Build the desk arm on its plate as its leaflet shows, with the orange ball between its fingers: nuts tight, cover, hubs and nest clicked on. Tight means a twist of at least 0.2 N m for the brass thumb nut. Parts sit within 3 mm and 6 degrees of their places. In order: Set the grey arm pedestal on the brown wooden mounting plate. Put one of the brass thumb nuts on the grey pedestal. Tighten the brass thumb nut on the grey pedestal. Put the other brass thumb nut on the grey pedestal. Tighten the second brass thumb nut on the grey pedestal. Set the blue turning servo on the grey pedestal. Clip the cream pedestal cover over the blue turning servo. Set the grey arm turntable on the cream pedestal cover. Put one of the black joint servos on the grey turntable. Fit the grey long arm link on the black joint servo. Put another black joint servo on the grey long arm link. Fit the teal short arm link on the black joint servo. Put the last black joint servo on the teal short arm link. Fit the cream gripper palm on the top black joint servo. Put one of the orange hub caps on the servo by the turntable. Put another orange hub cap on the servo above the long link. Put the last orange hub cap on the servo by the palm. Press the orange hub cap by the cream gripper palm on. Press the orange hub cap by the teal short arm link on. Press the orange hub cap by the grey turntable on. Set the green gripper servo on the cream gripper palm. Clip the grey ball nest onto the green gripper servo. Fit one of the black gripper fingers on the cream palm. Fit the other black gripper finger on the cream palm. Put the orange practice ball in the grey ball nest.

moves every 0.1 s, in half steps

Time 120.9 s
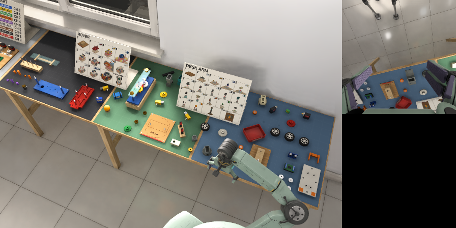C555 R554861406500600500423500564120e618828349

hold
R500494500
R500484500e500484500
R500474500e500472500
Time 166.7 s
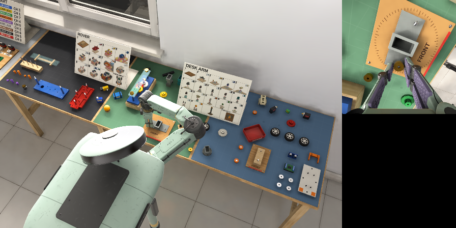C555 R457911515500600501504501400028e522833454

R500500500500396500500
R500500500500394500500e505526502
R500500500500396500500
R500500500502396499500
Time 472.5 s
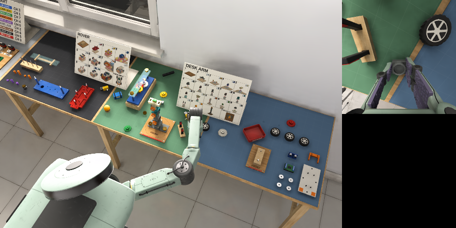C555 R525915489500600500600500504031e507846401

R500472500
R500442500
R500414500
R500398500
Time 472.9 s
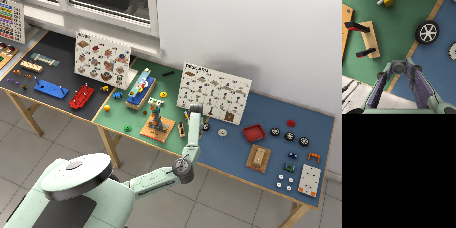C555 R525903489501600500600499504031e506840401

R500394500
R500392500
R500392500
R500392500
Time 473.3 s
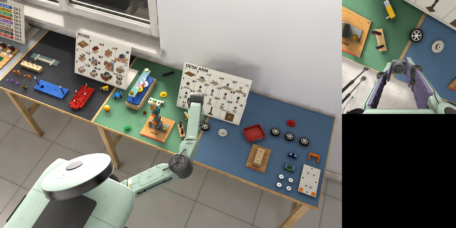C555 R525879489500600500600500504031e503829402

R500394500
R498392501
R494392502
R486398504500502500500
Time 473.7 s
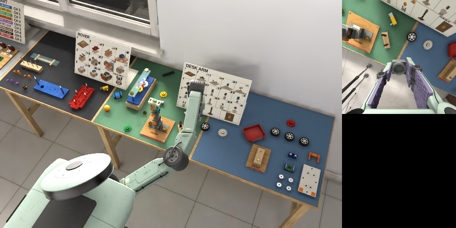C555 R525856489500600500600500504031e497819407

R460414513500510500500
R433438522500516500500
R412462529499518498500
R402478531500520500500
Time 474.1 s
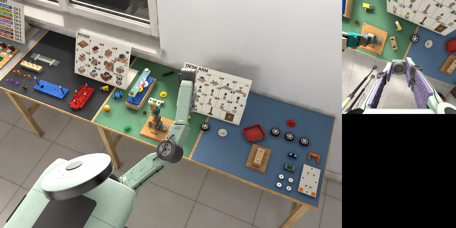C555 R512841493501600500600499494031e491812411

R397486533500522500500
R398486530499522503500
R396486531499522503500
R397486533500522500500e475496534
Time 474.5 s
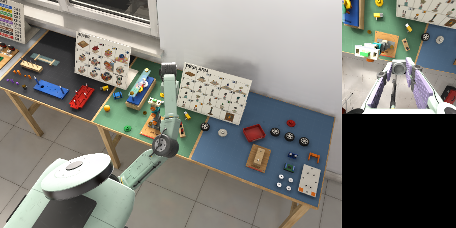C555 R489838500501600500597499477031e486807416

R400486531500520500500e474498537
R404490530501520502500
R431508521501516502500
R462526512500508500500
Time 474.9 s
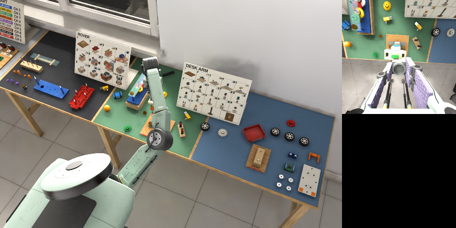C555 R469837506501600500593499463031e481807422

R487522505
hold
R500500500
hold
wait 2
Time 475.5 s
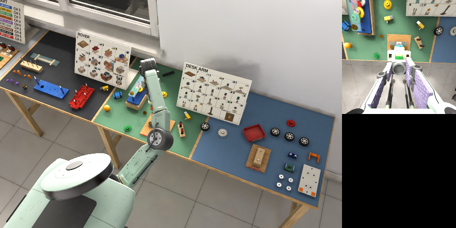C555 R468839507501600500593499463031e481807423

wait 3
R502504506500502500500
R505508513
R507510517500502500500
R506508515
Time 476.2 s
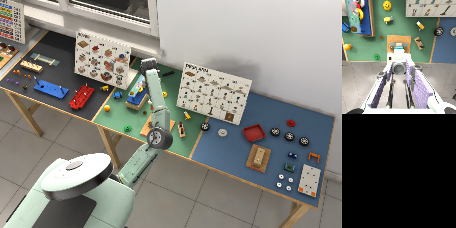C555 R469841509501600500592499461031e481808425

hold
R501502502
R500506500
R500510500
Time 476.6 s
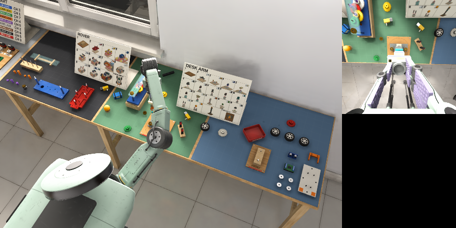C555 R469842510501600500592499461031e481809426

R500514500
R500512500
R500508500501500502500
hold
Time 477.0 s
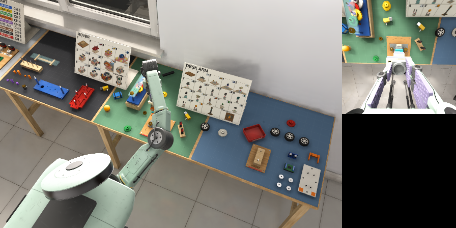C555 R469844510501600500592499461031e482810425

hold
hold
R500508500
R500516500
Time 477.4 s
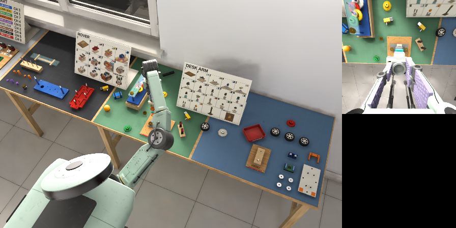C555 R469845510500600500592500461031e482810425

R500518500
R500514500
R503520501
R503524501
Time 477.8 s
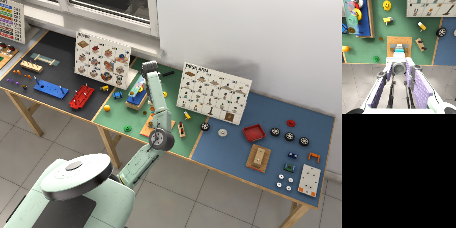C555 R469846510500600501592500461031e483811425

R503524501
hold
R503516503
R503512503
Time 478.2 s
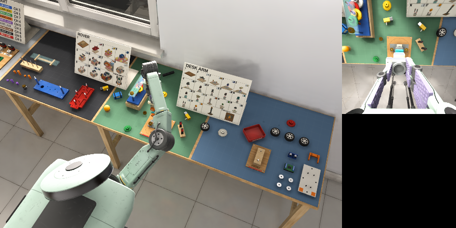C555 R469846510500600501592500461031e483811425

R501506502
R500502500
R500498500
R500496500
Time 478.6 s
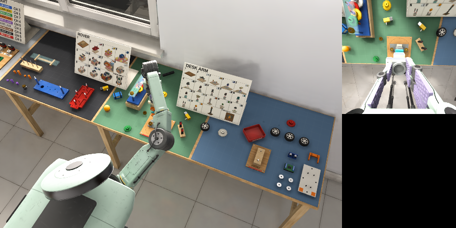C555 R469846511500600500592500461031e482811425

hold
R500498500
hold
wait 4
R500502500
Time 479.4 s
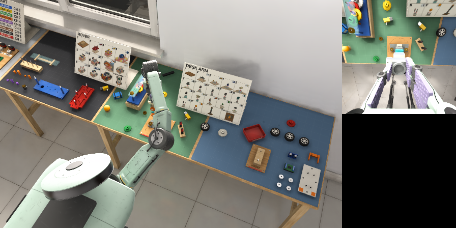C555 R469846511500600500592500461031e482811425

R499506498500498500500
hold
hold
hold
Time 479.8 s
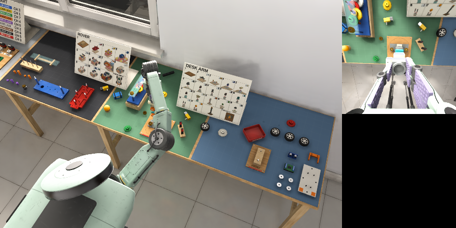C555 R469846510500600500592500462031e483811425

R500502500500500500512
hold
hold
hold
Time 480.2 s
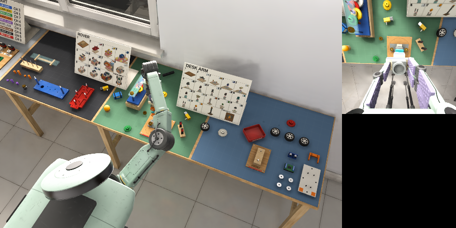C555 R469846510500600501592500462043e483811424

hold
hold
R500476500
R498452496500502500496
R491456469500510500500
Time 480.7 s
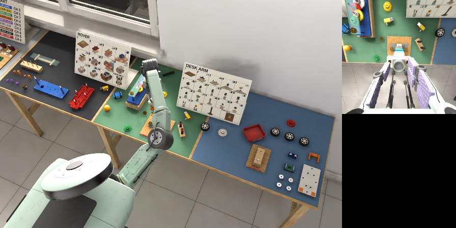C555 R469841510500600501592500461043e481809425

R487478438498520501492e529496455
R494504420500530500500e549510436
R503526414500534500494e559524429
R522532419498536501500e552526428
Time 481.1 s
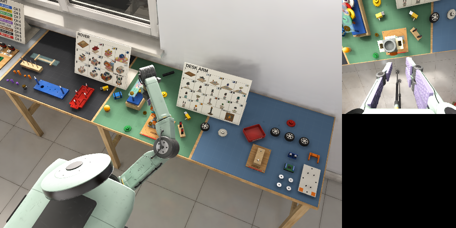C555 R467841494501600501583500444031e490810412

R546532428498536501496
R564532447499536503500
R574530464499536503500
R572528496498536501500
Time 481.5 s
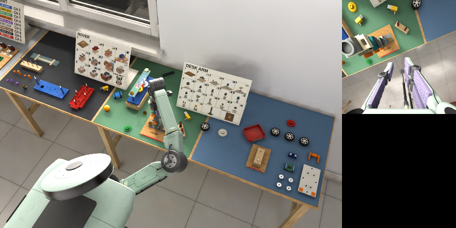C555 R480848483500600501565501424027e497813398

R568526523498536501500
R562524550498536501500
R559522568500536500500
R553520579501534497500
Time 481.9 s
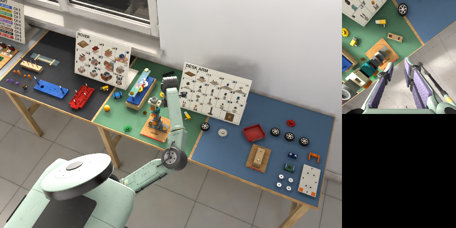C555 R494853492499600500542500409027e496816405

R551526585501534497500
R544544577501528497500
R535564561501522497500
R521576539502514499500
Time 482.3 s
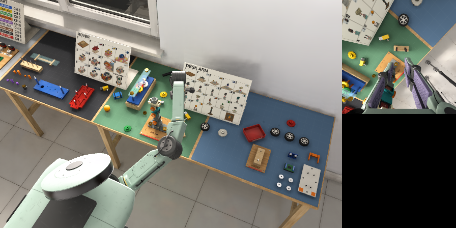C555 R504862508499600499521499402027e491822421

R510582518502506499500
R502582506
R501580502
R500576500502500499500
